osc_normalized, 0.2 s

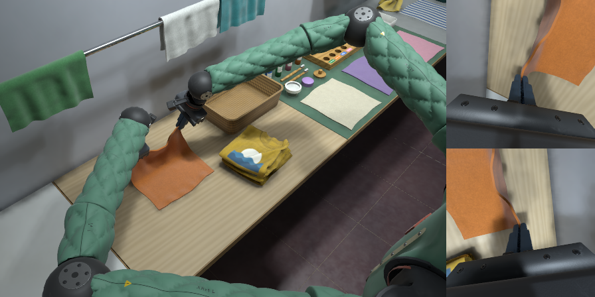R 929 15 141, 37 17 -91, 93 0 38, 2. L 930 227 140, 38 -1 -93, -93 0 -38, 3. Base. Camera 144 620 1027, 48 -51 -71, -71 -70 2

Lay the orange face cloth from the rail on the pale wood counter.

[-0.038, -0.006, -0.014, 0.003, -0.026, 0.000, 1.00, -0.036, 0.003, -0.014, 0.003, -0.036, 0.000, 1.00, 0.000, 0.000, 0.000]
